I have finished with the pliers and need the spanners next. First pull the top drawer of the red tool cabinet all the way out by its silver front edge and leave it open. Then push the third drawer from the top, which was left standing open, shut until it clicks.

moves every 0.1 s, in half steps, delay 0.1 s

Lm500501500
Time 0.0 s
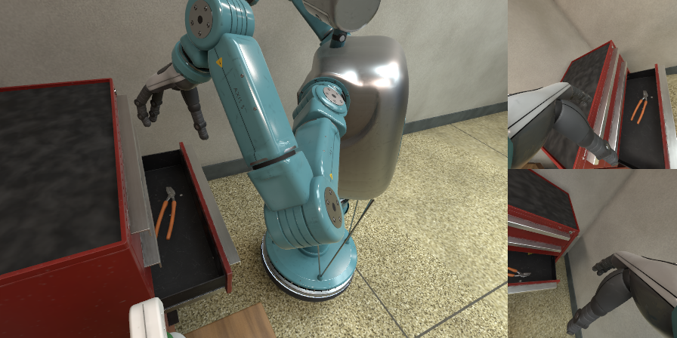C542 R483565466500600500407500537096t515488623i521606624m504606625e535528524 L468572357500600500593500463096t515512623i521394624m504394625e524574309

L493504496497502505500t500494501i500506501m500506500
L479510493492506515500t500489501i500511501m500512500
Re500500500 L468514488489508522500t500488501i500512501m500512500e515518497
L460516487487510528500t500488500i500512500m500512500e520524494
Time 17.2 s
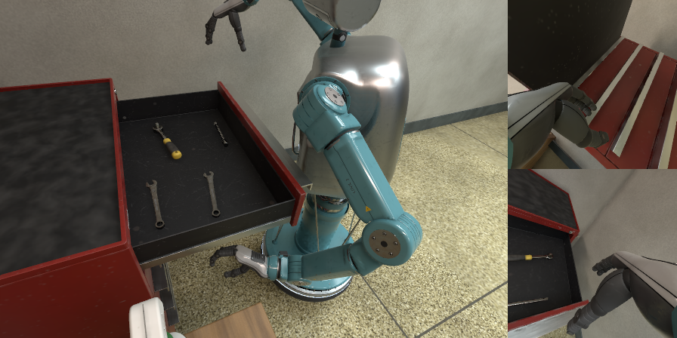C542 R483565466500600500407500537096t515488623i521606624m504606625e535528524 L490681344423563492562574474046t515484625i521422625m504423625e578609326

done
